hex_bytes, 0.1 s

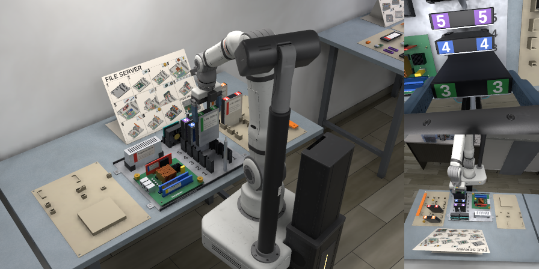R 5 1003 1496, 0 100 0, 79 0 62, 101. Base. Camera 1208, -1 59 80, 100 1 0

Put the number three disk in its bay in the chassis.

7F37F38188008008002B3800800800
